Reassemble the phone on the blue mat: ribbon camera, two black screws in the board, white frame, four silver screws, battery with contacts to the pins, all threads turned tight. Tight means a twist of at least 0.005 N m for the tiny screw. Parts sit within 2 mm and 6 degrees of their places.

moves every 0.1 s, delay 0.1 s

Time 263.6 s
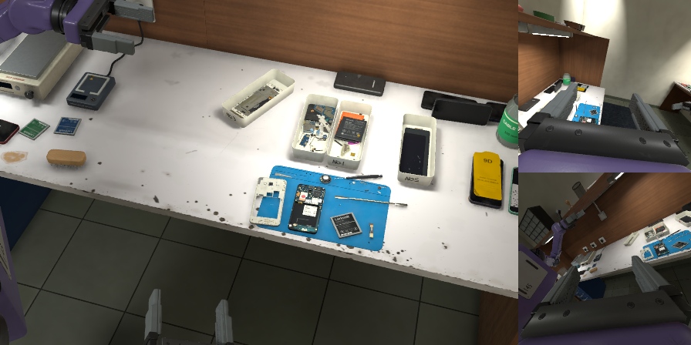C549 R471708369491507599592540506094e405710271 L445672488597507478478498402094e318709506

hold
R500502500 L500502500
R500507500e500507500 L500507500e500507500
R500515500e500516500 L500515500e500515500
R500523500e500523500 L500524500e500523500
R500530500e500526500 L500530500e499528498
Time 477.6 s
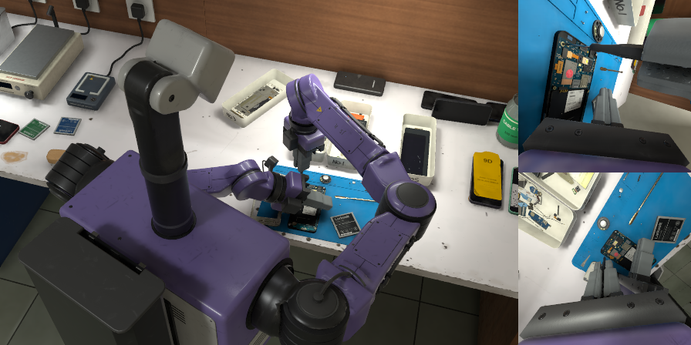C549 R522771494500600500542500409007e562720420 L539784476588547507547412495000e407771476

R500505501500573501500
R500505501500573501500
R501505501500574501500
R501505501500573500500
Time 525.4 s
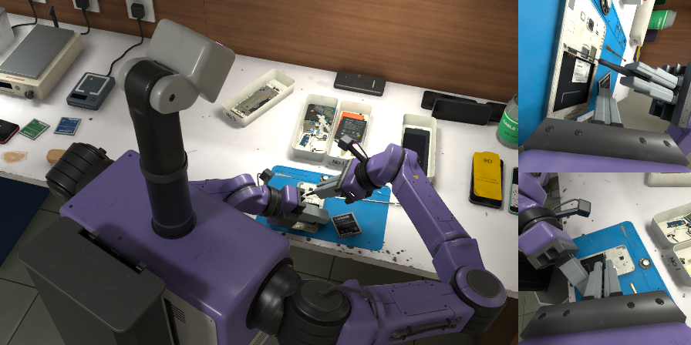C549 R532776479435571528539500592007e585730382 L536784466588547507547412495000e405773472

R501497499
R501496499
R502496499
hold
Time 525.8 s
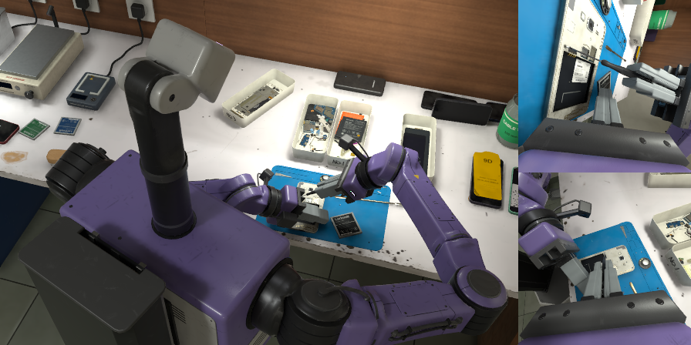C549 R532775478435571528539500592007e586730381 L536784466588547507547412495000e405773472

hold
hold
hold
hold
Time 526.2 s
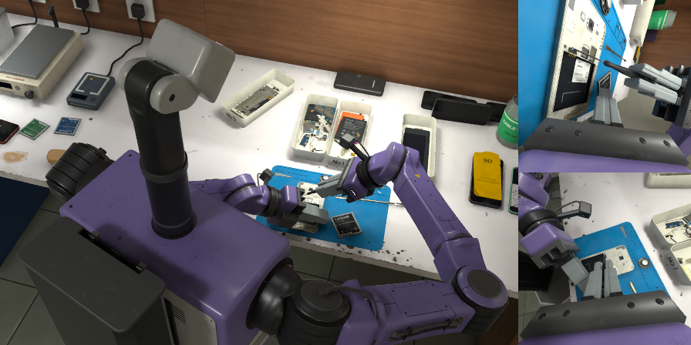C549 R532774478435571528539500592007e586729381 L536784466588547507547412495000e405773472

hold
R500501500
R500502500
R500503500
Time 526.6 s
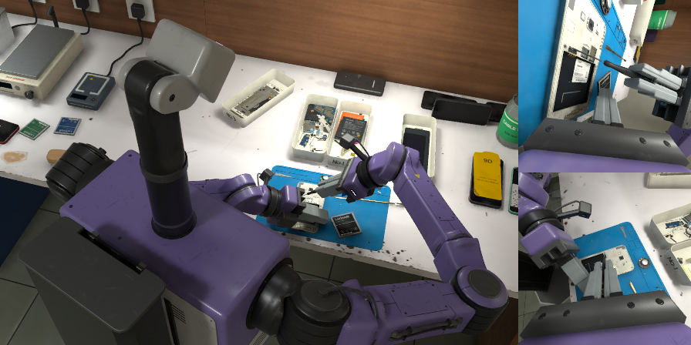C549 R532775478435571528539500592007e586729381 L536784466588547507547412495000e405773472

R500503500
hold
hold
hold
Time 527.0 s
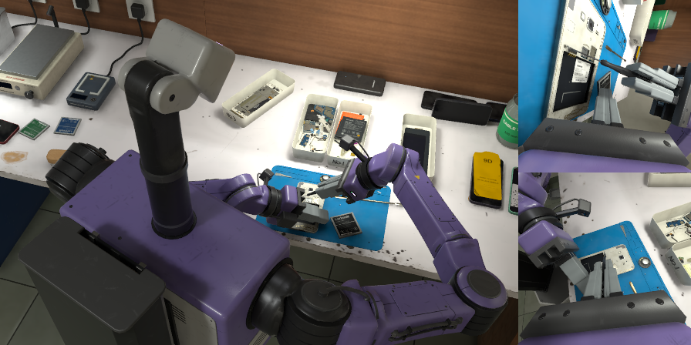C549 R532775478435571528539500592007e586730381 L536784466588547507547412495000e405773472

R499500500
hold
hold
R499500500
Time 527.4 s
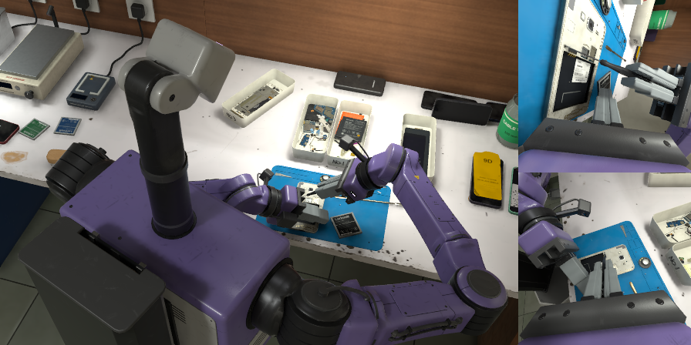C549 R532776478435571528539500592007e585730381 L536784466588547507547412495000e405773472

hold
R499501500
hold
hold
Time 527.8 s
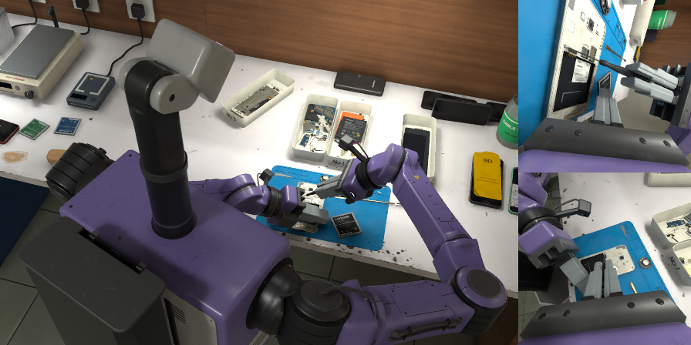C549 R532776478435571528539500592007e585730381 L536784466588547507547412495000e405773472

hold
R500499500
R500498500
R500497500
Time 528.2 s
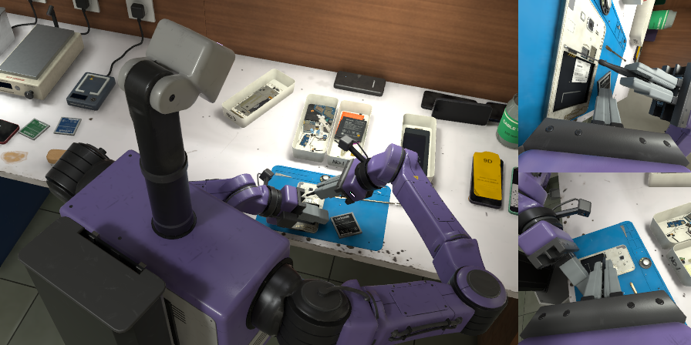C549 R532776478435571528539500592007e585730381 L536784466588547507547412495000e405773472

R501496500
R502496499
hold
hold
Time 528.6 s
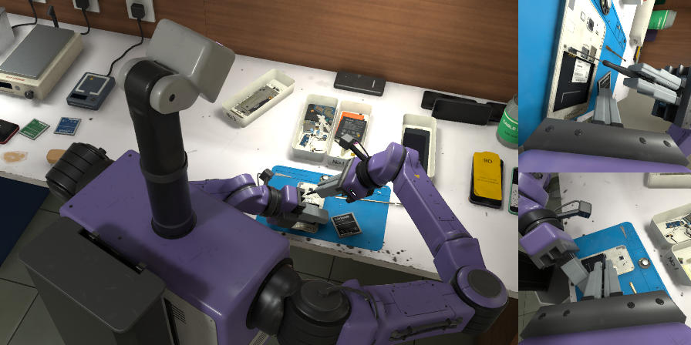C549 R532775478435571528539500592007e586730381 L536784466588547507547412495000e405773472

hold
hold
hold
hold
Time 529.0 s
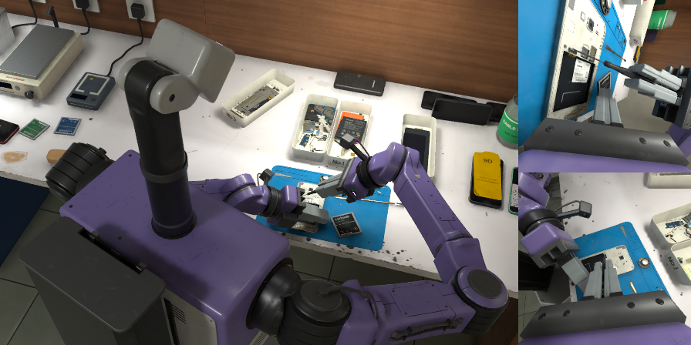C549 R532774478435571528539500592007e586729381 L536784466588547507547412495000e405773472

R500501500
R499502500
R499503500
R499503500
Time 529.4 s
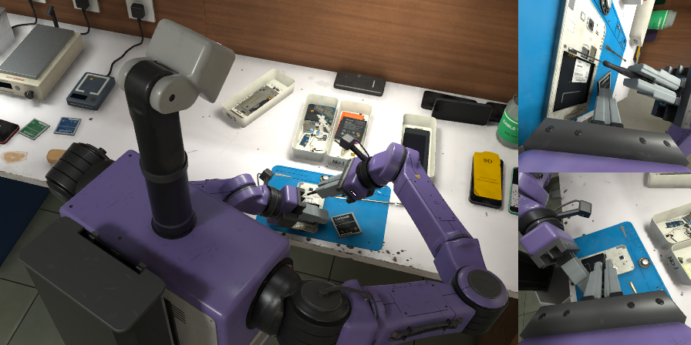C549 R532775478435571528539500592007e586730381 L536784466588547507547412495000e405773472

hold
hold
hold
hold
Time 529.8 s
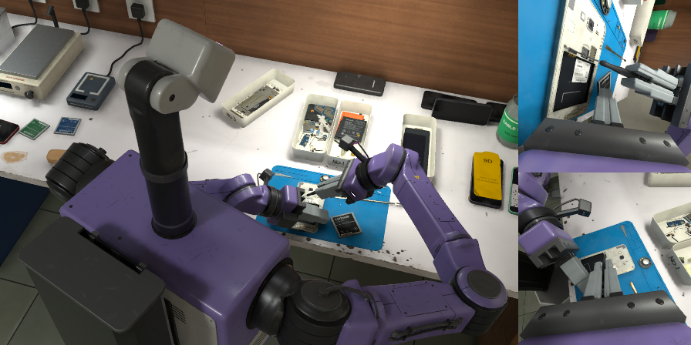C549 R532775478435571528539500592007e586730381 L536784466588547507547412495000e405773472

R499500500
hold
R499500501
hold
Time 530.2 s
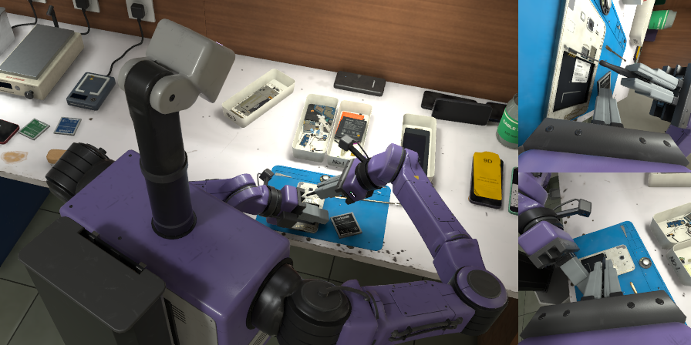C549 R532776478435571528539500592007e586730381 L536784466588547507547412495000e405773472

R499501501
hold
hold
hold
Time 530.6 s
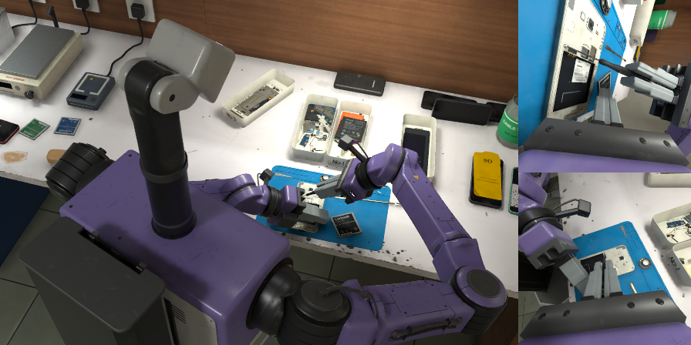C549 R532776479435571528539500592007e585730382 L536784466588547507547412495000e405773472

R499500500
R500499500
R500497499
R501496499
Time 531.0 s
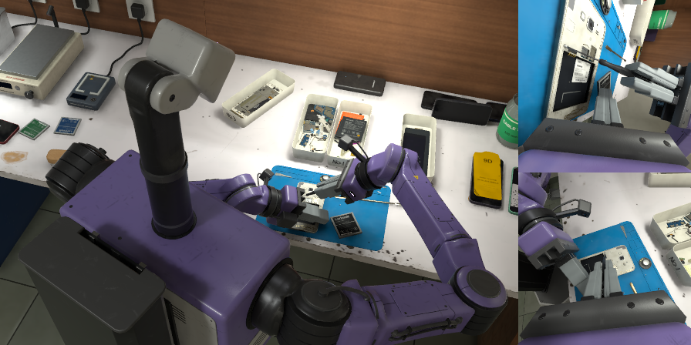C549 R532776478435571528539500592007e585730382 L536784466588547507547412495000e405773472

R501496499
R502497499
hold
R501499500
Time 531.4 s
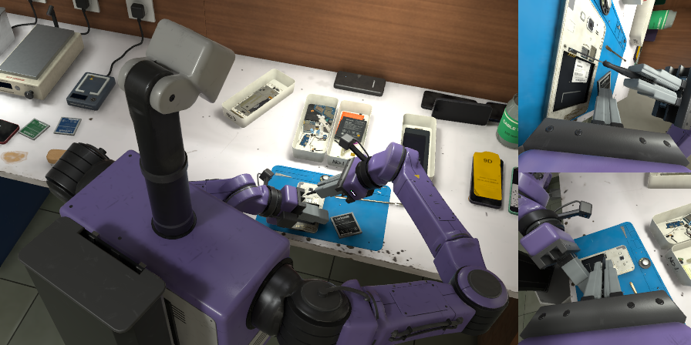C549 R532774478435571528539500592007e586729381 L536784466588547507547412495000e405773472

hold
hold
hold
hold
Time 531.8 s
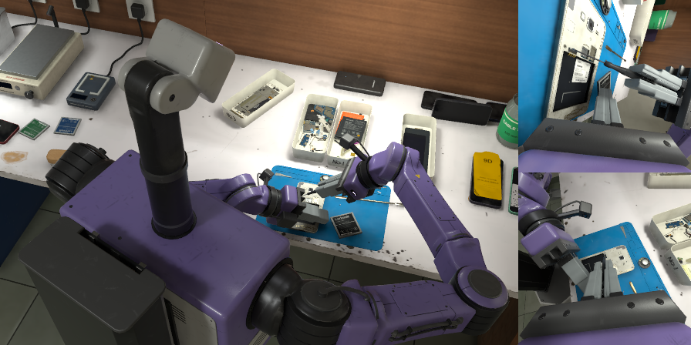C549 R532774478435571528539500592007e586729381 L536784466588547507547412495000e405773472

hold
R500501500
R500503500
hold
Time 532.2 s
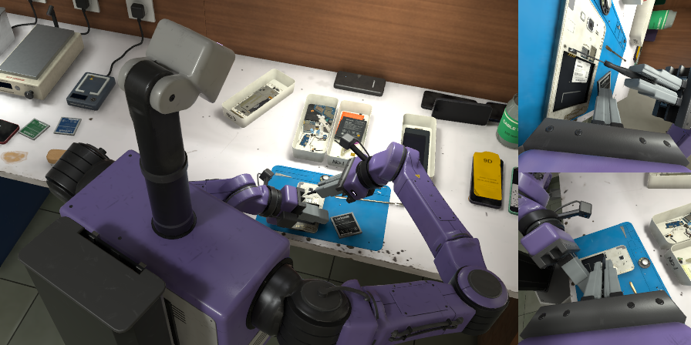C549 R532774478435571528539500592007e586729381 L536784466588547507547412495000e405773472

R500503500
hold
hold
R499500501
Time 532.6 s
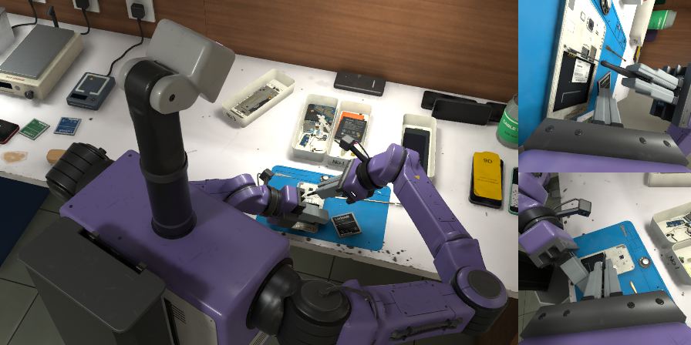C549 R532775478435571528539500592007e586730381 L536784466588547507547412495000e405773472

hold
hold
R499500500
hold
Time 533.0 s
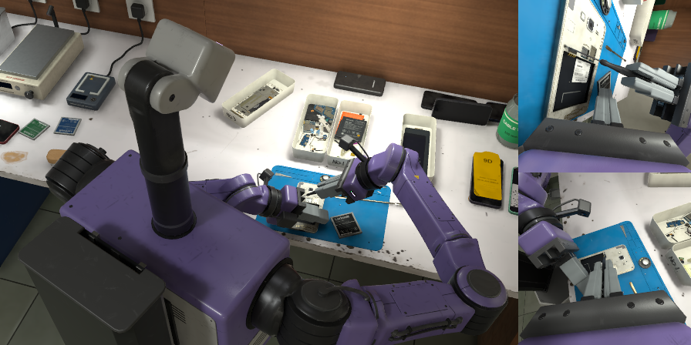C549 R532775478435571528539500592007e585730381 L536784466588547507547412495000e405773472

R499501500
hold
R499501500
hold
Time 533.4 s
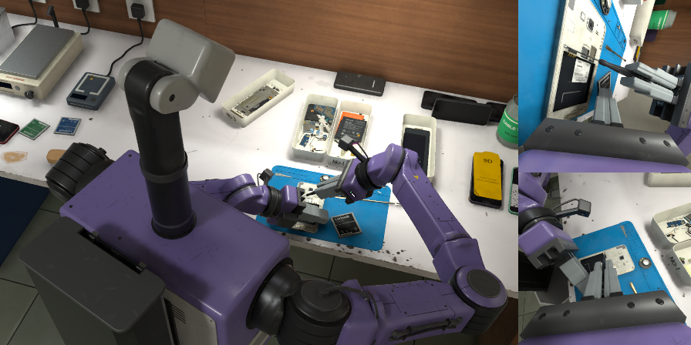C549 R532776478435571528539500592007e585730382 L536784466588547507547412495000e405773472

hold
R500499500
R500498500
R501497500
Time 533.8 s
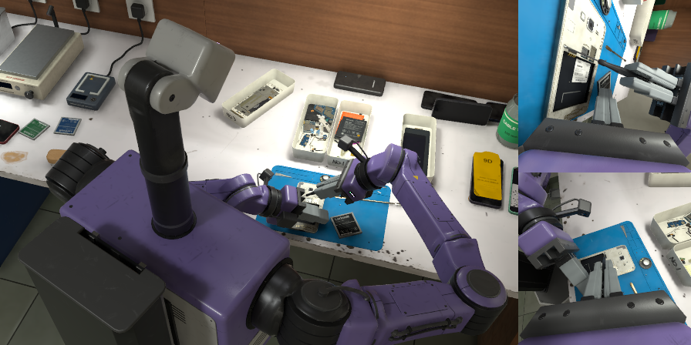C549 R532776478435571528539500592007e585730382 L536784466588547507547412495000e405773472

R502496500
R502496500
R502497499
hold
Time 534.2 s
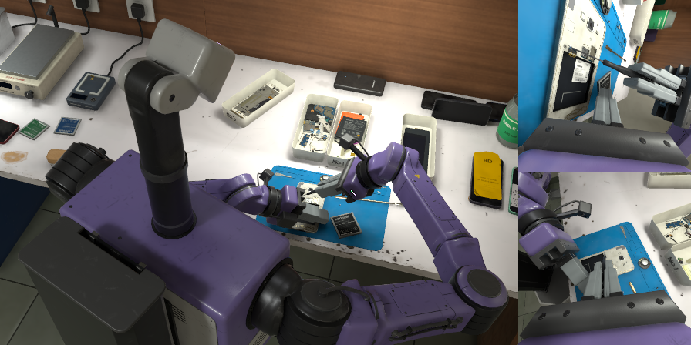C549 R532775478435571528539500592007e586729381 L536784466588547507547412495000e405773472

hold
hold
hold
hold
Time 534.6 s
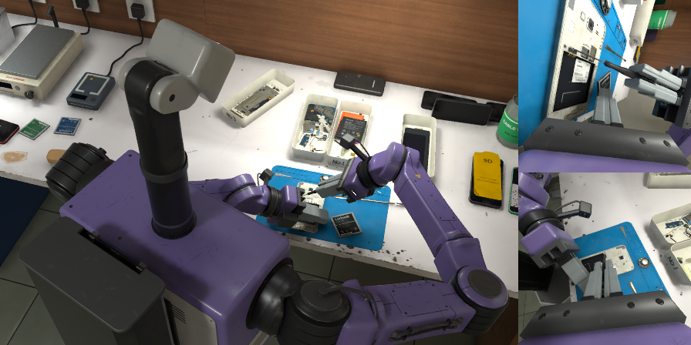C549 R532774478435571528539500592007e586729381 L536784466588547507547412495000e405773472

hold
R500501500
R500502500
R499503500
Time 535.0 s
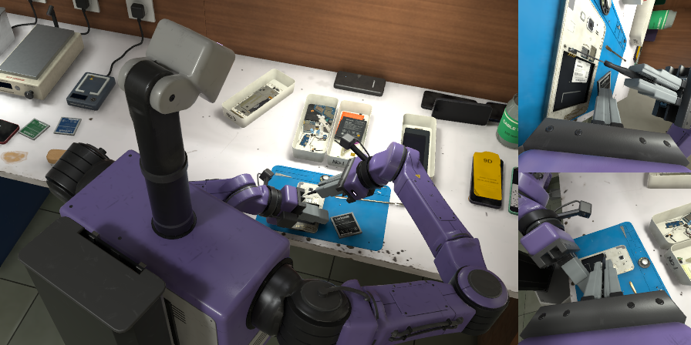C549 R532774478435571528539500592007e586729381 L536784466588547507547412495000e405773472

R499503500
hold
R500501500
hold
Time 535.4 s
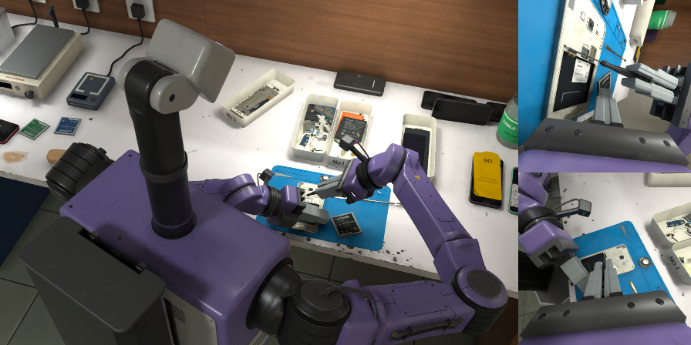C549 R532775478435571528539500592007e586730381 L536784466588547507547412495000e405773472

hold
R499500500
hold
hold
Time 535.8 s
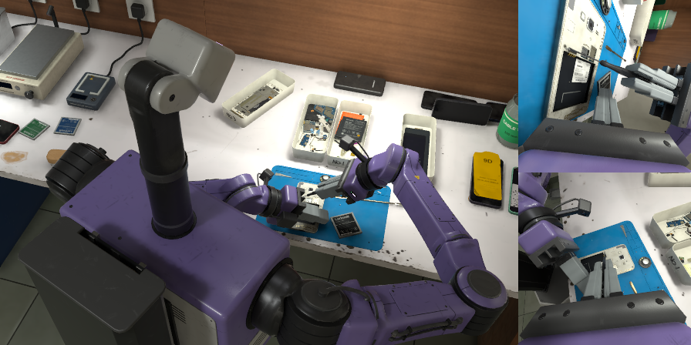C549 R532776478435571528539500592007e586730381 L536784466588547507547412495000e405773472

R499501501
hold
hold
hold
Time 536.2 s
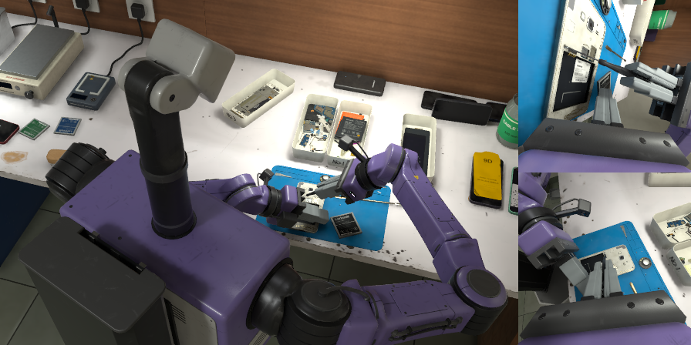C549 R532776478435571528539500592007e585730382 L536784466588547507547412495000e405773472

hold
R500499500
R500498500
R500497499
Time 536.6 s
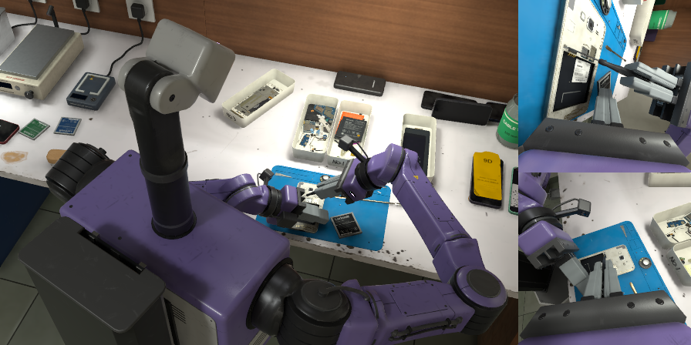C549 R532776479435571528539500592007e585730382 L536784466588547507547412495000e405773472

R501496499
R502496499
hold
hold
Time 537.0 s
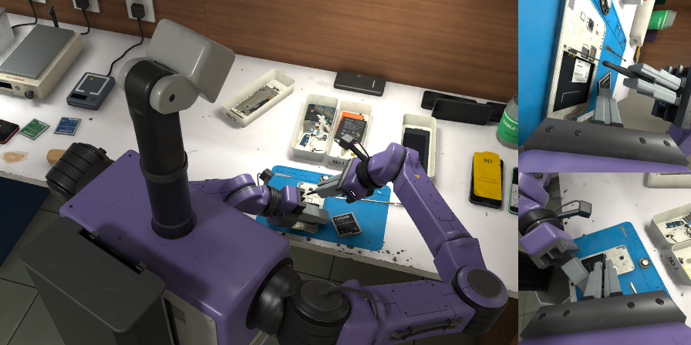C549 R532775478435571528539500592007e586729381 L536784466588547507547412495000e405773472

hold
hold
hold
hold
